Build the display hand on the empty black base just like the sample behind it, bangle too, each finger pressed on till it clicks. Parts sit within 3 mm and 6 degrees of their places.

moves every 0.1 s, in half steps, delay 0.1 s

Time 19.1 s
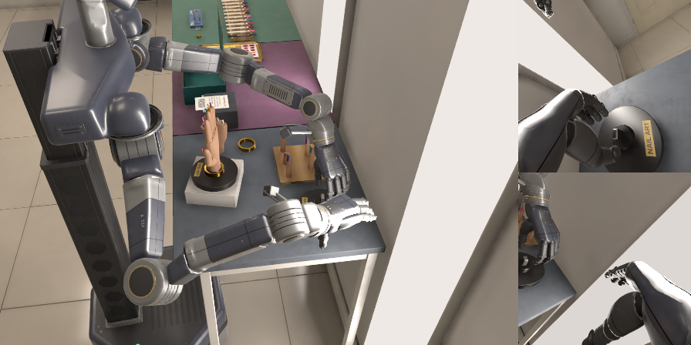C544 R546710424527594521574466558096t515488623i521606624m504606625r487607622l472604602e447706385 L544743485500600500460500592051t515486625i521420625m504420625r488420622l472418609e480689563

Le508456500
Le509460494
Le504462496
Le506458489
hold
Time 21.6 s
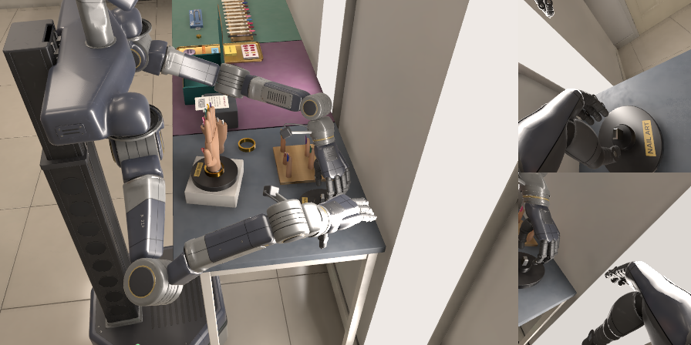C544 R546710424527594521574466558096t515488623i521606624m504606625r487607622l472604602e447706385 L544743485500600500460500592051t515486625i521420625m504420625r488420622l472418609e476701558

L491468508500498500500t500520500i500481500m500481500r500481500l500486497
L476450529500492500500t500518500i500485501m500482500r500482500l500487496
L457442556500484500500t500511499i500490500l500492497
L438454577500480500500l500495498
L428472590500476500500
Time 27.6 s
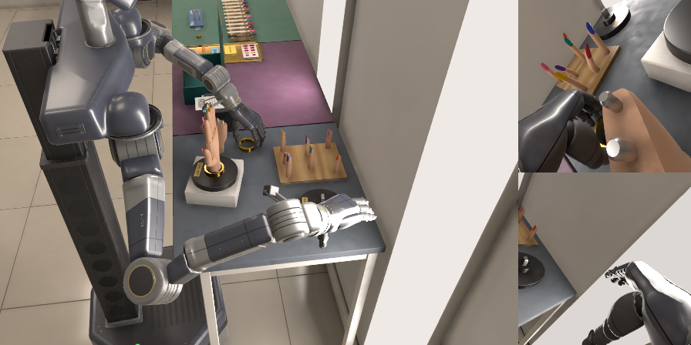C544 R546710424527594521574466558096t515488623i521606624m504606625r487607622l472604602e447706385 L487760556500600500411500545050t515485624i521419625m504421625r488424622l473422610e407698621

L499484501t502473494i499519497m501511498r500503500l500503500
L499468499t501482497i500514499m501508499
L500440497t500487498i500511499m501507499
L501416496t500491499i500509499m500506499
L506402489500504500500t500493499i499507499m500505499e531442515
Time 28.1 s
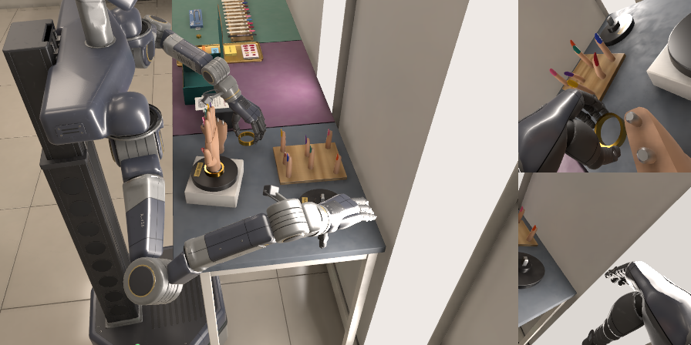C544 R546710424527594521574466558096t515488623i521606624m504606625r487607622l472604602e447706385 L488753556500600500411500545050t515486625i521419626m504421626r488427622l473425610e408694623

L514398480500506500500t500494499i499506499m500504499e547434513
L524400471500508500500t500495500i499504500
L533408457500512500500t500493500i500505500
L546426438500518500500t501488499i500506499
L557446424500522500500t501486498i500507499e612468469
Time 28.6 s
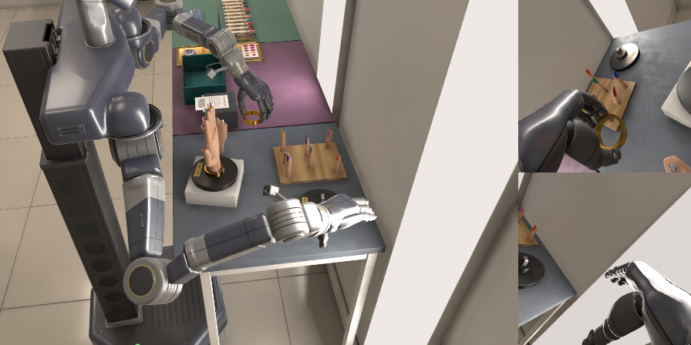C544 R546710424527594521574466558096t515488623i521606624m504606625r487607622l472604602e447706385 L494724547500600500415500553052t515488625i521421625m504422625r488428622l473425610e422679625

L567472415499524499500m500504499e615478455
L572494410499526499500t500488499e610492446
L572510408499526499500t500489499
L572516408499526499500t500490499
L570522409499526499500i500506500m500504500e584516420
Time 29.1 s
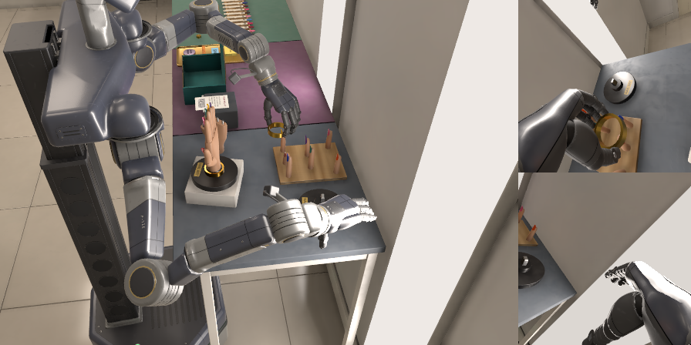C544 R546710424527594521574466558096t515488623i521606624m504606625r487607622l472604602e447707384 L512720526500600500428500569051t515487624i521420625m504422625r488428622l473425610e453675612

L569524410500526497500
L569526413500524497500t501491499
L566530416499524499500
L563534422499522499500t501492500m501503499e549522402
L559540429500520497500t500493500i499505500e538518404
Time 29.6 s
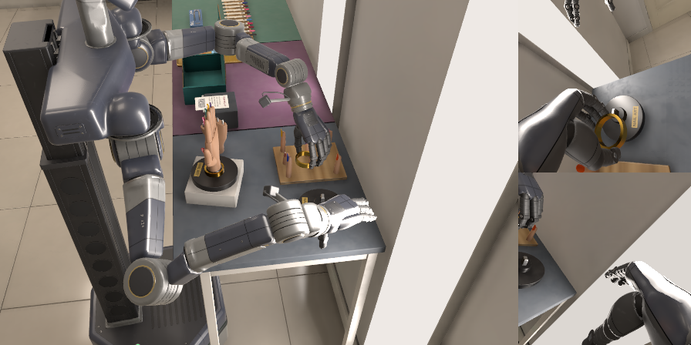C544 R546710424527594521574466558096t515488623i521606624m504606625r487607622l472604602e447706385 L531726501500600500447500585051t515488624i521420626m504422626r488428622l473425610e473680587

L550550440500518497500
L540558452500514497500t500491499
L524554473500508497500t501490499i500505499
L509540492499504499500i500506499
L501520501
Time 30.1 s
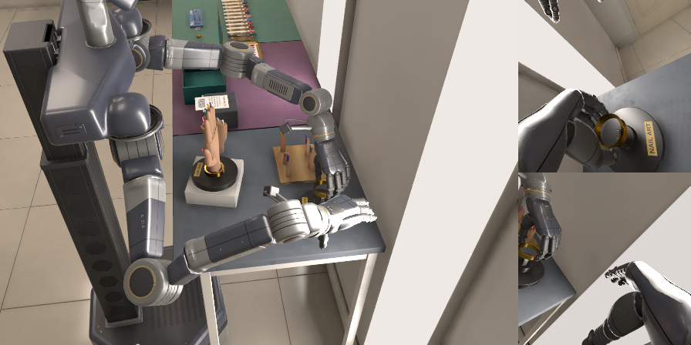C544 R546710424527594521574466558096t515488623i521606624m504606625r487607622l472604602e447706385 L544739485500600500460500592052t515488624i521420626m504422626r488428622l473425610e480686565

L499506504
L497500503501500499500
hold
L497500503
L497510503
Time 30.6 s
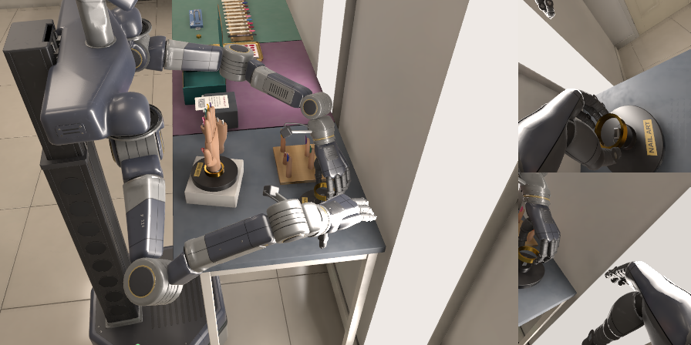C544 R546710424527594521574466558096t515488623i521606624m504606625r487607622l472604602e447706385 L544742485501600500461500592052t516488624i521420626m504422626r488428622l473425610e480688564

L496524501
L496532501501500501500
L496534501
L496530501
L496528501e499508493
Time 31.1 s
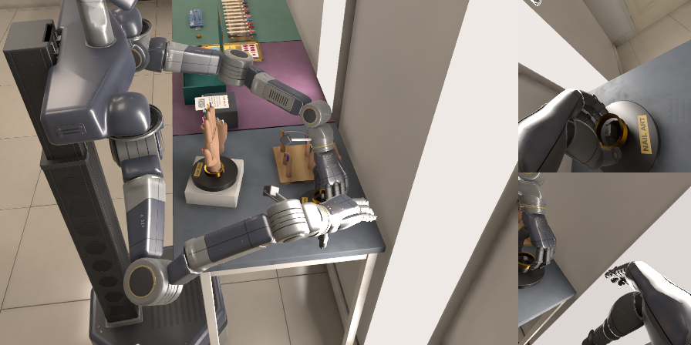C544 R546710424527594521574466558096t515488623i521606624m504606625r487607622l472604602e447706385 L544750485500600501461499592052t516488624i521420626m504422626r488428622l473425610e479692562

L497524503
L499520501
L497510500
hold
L497498503
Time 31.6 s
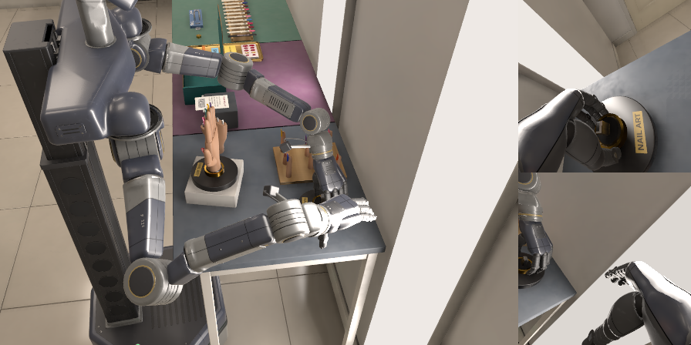C544 R546710424527594521574466558096t515488623i521606624m504606625r487607622l472604602e447706385 L544755485500600500461500592052t516488624i521420625m504422626r488428622l473425610e479694561

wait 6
L497500503t500495500i500503500m500502500
Lt501500500i500501500m500501500
Lt500502500i500499500m500498500r500498500l500498500
Lt500503500i500497500m500497500r500497500l500497500
Lt500504500i500496500m500496500r500495500l500495500
L496498501t500507500i500492500m500491500r500488500l500489500
Lt500513500i500486500m500481500r500480500l500483498
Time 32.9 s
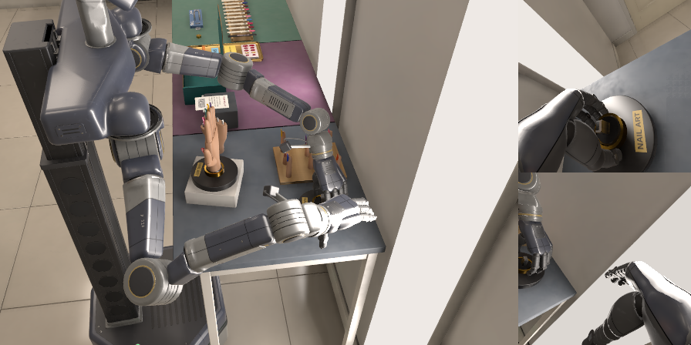C544 R546710424527594521574466558096t515488623i521606624m504606625r487607622l472604602e447706385 L544756485500600500461500592058t516491624i521417626m504419626r488424622l473422610e479694561

Lt500513500i500486500m500480499r500480499l500485496
Lr500486499l500491497
Lm500495500l500494497
L499490501m500502500r500498500
L499478501
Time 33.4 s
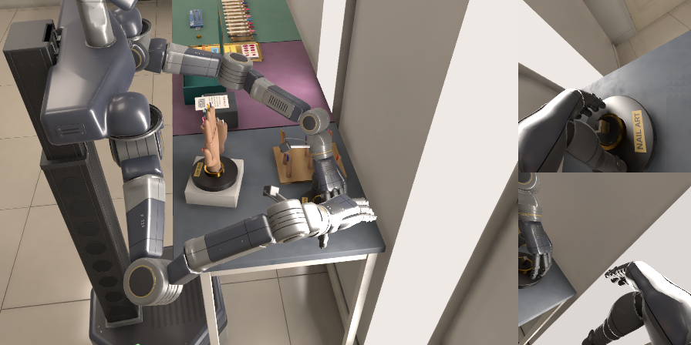C544 R546710424527594521574466558096t515488623i521606624m504606625r487607622l472604602e447706385 L544756485500600501461499592092t516506624i521401626m504397625r488400621l472402606e479694561

L489458503
L473438504
L450428509501504499500e498464552
L423426513501506499500
L402430517500508500500
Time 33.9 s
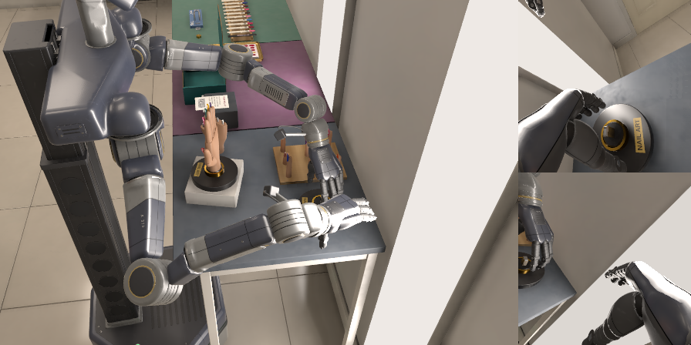C544 R546710424527594521574466558096t515488623i521606624m504606625r487607622l472604602e447706385 L539743486501600501462500592091t516506624i521401626m504400625r488400621l473404606e479688569

L391434520500508500500e481470569
L389438527500508500500e477468568
L392438535500510500500e471470568
L398436547500510500500t499500500e465472567
L405434560500510500500e457476570
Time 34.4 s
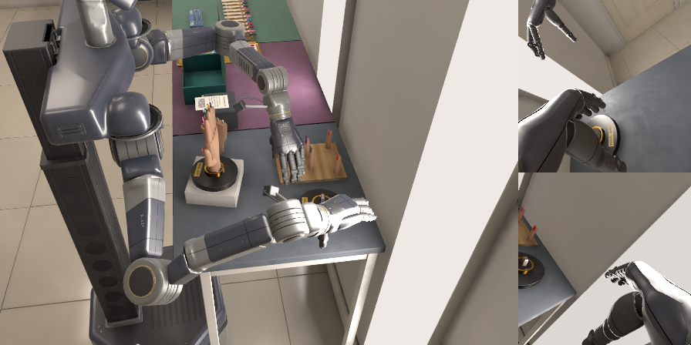C544 R546710424527594521574466558096t515488623i521606624m504606625r487607622l472604602e447706385 L514727491502600501468500595091t516506624i521401626m504400625r488400622l473404606e472680588

L413434571501510501500e451476567
L420432578501510501500e441478571
L425434584500510500500e433486569
L431434590500510500500e426492564
L435434594501510501500e420496561
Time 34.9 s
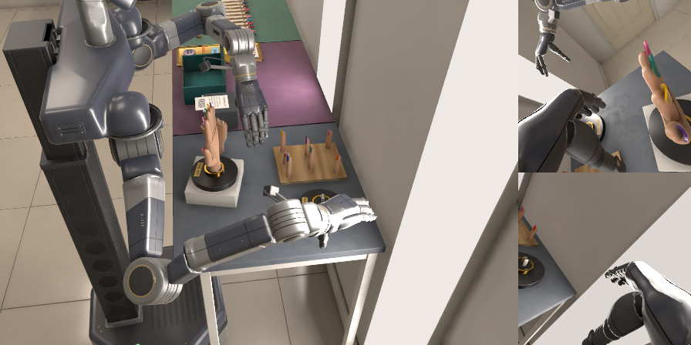C544 R546710424527594521574466558096t515488623i521606624m504606625r487607622l472604602e447706385 L490709509504600501476500597091t515506624i521401626m504400625r488400622l473404606e457673608

L439434595500510500500e416496551
L439444595500514500500
L438458597501522499500
L440486590501532496500
L450516577500542494500
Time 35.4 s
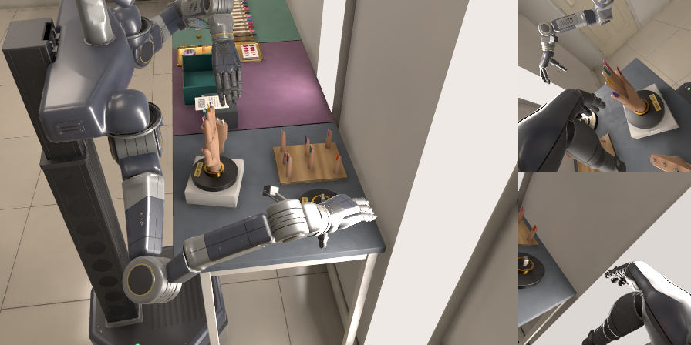C544 R545710424527594521574466558096t515488623i521606624m504606625r487607622l472604602e447706385 L471693537506600501489500599091t515506624i521401626m504400625r488400622l473404606e434676622

L461540560500546494500e455566502
L474556542499546496500e468562495
L483564528497544494500e473550493
L487570518497542494500e469532497
L490572513497540494500e473520498
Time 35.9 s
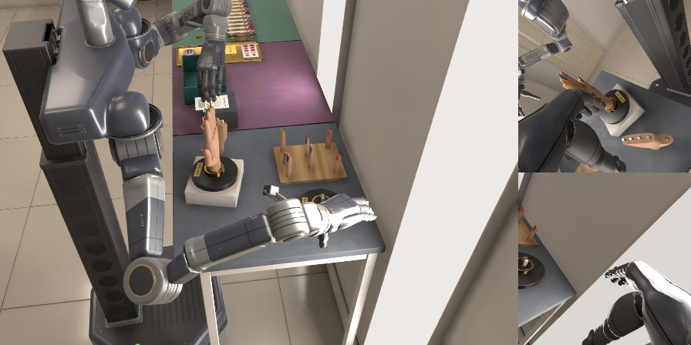C544 R546710424527594521574466558096t515488623i521606624m504606625r487607622l472604602e447706385 L462704551511599497529500596091t515506624i521401626m504400625r488400622l473404606e421692622

L494572508497538494500e486510497
L497566506499532496500e493516496
L497552503499524496500e500518492
L499530501500516497500e504516493
L499512501e503508497
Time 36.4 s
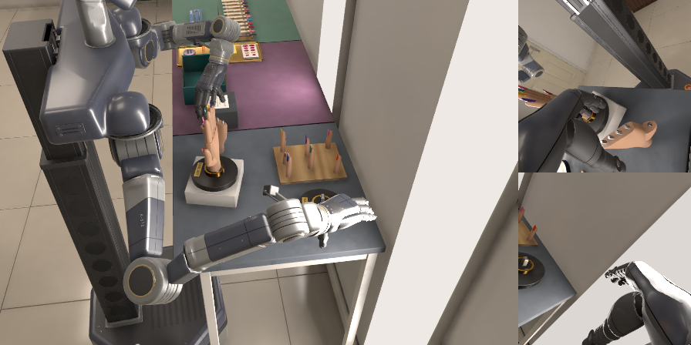C544 R546710424527594521574466558096t515488623i521606624m504606625r487607622l472604602e447706385 L461722553514599490558500582091t515506624i521401626m504400625r488400622l473404606e416698621

hold
L497498500499500499500
hold
hold
L503514497t500492500i500508500m500509500r500509500l499509503
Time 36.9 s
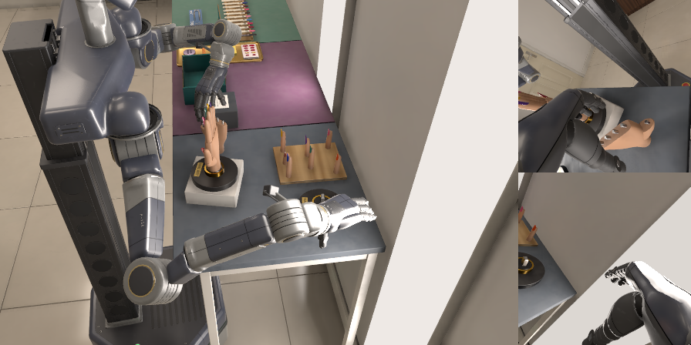C544 R546710424527594521574466558096t515488623i521606624m504606625r487607622l472604602e447706385 L461724553514598490560499580091t515506624i521401626m504400625r488400622l473404606e416699620

L506530494499500501500t500488500i500511500m500513500r500512500l499512503
L506542492t500489499i500510499m500512500r500512500l500513501
L506546492t500490499i500510499m500512500r500512500l500507499
L506542494t500489500i500512500m500512500r500512500l500504498
L503534497t500488500i500513500m500512500r500512500l499508499e496510496
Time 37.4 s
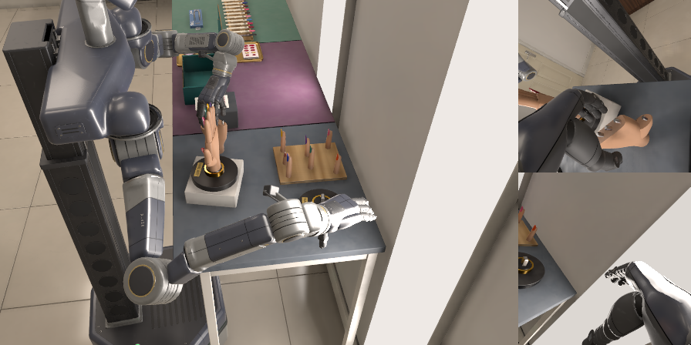C544 R546710424527594521574466558096t515488623i521606624m504606625r487607622l472604602e447706385 L462732551513598489561500580063t515493624i521414625m504415625r488415622l473421610e416704618

L499518499t500489500i500512500m500512500r500512500l499511500
Lt500490500i500512500m500512500r500512500l500511500
Lt500491500i500511500m500510500r500510500l500505500
Lt500491500i500505500m500505500r500505500l500503500
Lt500501500i499500500m499500500r500503500
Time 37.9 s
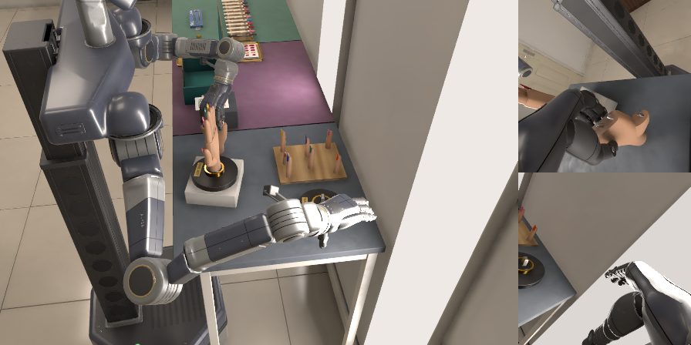C544 R546710424527594521574466558096t515488623i521606624m504606625r487607622l472604602e447706385 L463737551514598489560500580027t515476624i521434625m504434625r488434622l472433609e415705618

L499500501t502482494i499510496m500505497r500503500l500503500
Lt505462483i499522491m500511495
Lt506453474i499527488m501514494
L497496500t506453473i499529487m501515494r501509497
L497484500t506453472i496531486m501518493r501510496l500503500
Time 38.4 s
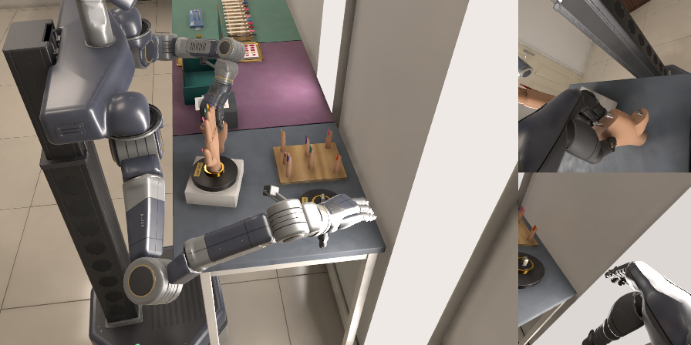C544 R546710424527594521574466558096t515488623i521606624m504606625r487607622l472604602e447706385 L463737551514598489560500580021t516471623i521435625m504436625r487437622l472436609e415705618

L500466500t505456477i494527489m500517494
L501436499500498500500t504461481i496524490m500514494r501508497
L503410497500496500500t502467486i499521492m500511496r500504499e534454515
L507394493500492500500t499474490i502517494m500507497r500501500e541440516
L514390486500486500500t497480493i502514496m500506498r500499501e547434513
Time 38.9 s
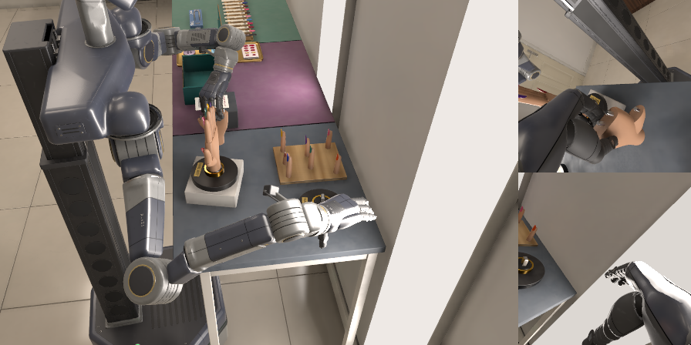C544 R546710424527594521574466558096t515488623i521606624m504606625r487607622l472604602e447706385 L464727551514598489560500580020t518471624i518435625m504438625r488442620l472439609e420699620

L527396473500476500500t496484495i500512496m500505498e552432508
L541406462500466500500t496486496i500510497e552430502
L554432453500456500500t497486496i500511497m501505498r500502499e552440494
L563462444499450499500t499482495i500512497r500503499e544450491
L569492441499446499500t500479494m501506498e541462488
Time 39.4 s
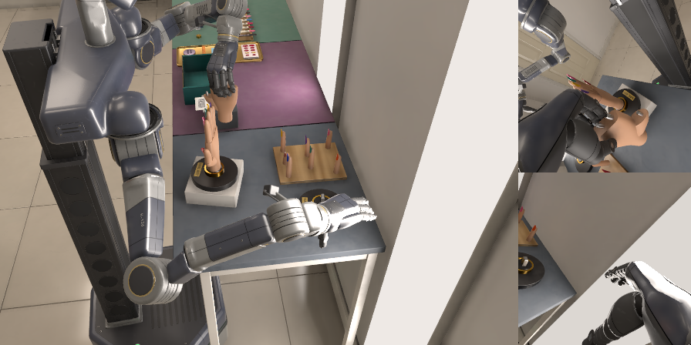C544 R546710424527594521574466558096t515488623i521606624m504606625r487607622l472604602e447706385 L472699544516599493541500591022t515473624i520436625m503437625r488439622l472440609e434681621

L570512440500444500500t500476493i500513496e540468486
L570522440499442499500e543468481
L571526441499442499500t500478493
L571528441499442499500t500480493i499512496
L571526441500442497500t500481494i499511496
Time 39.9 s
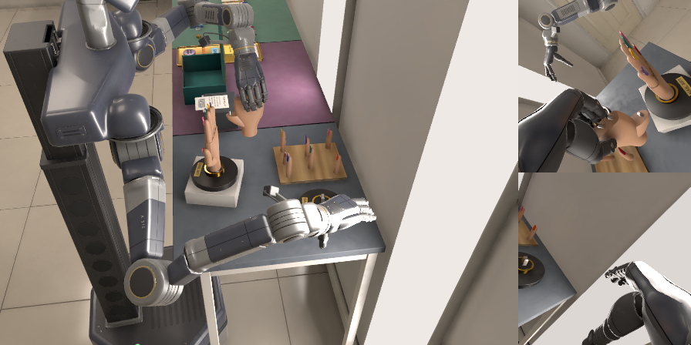C544 R546710424527594521574466558096t515488623i521606624m504606625r487607622l472604602e447707384 L493701527516599502485500599021t515473624i521437626m504437625r487439622l472440609e446670616

L571528441500444497500t500482495
L571528441500444497500m500505498
L571528441500442497500t500480494
L573528443500442497500
L573528443500442497500e566484402
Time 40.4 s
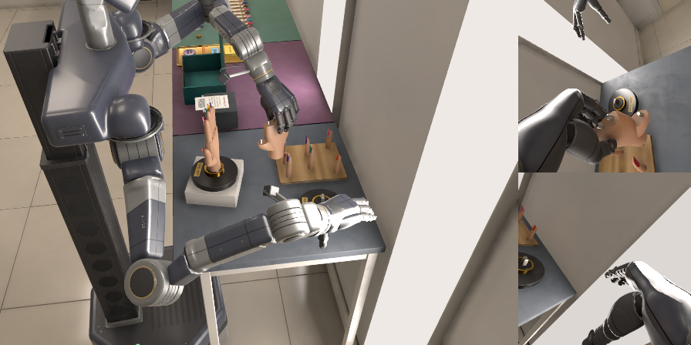C544 R546710424527594521574466558096t515488623i521606624m504606625r487607622l472604602e447707384 L511707512513599510441500581022t515474624i521437625m504437625r487439622l472440609e464660600

L573526443500442497500t500478493i500512496m500506498e561492393
L573528443501444499500e552502387
L571530444501444499500e542512383
L570526449501444499500
L563524453501450499500
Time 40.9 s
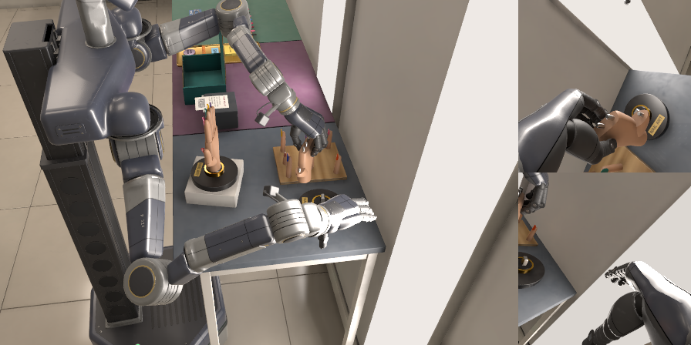C544 R546710424527594521574466558096t515488623i521606624m504606625r487607622l472604602e447706385 L531715495506599515408500539022t515474624i521437625m504437625r487439622l472440609e479658570

L546520467501462499500
L527514482501476499500
L513506496503488497500
hold
hold
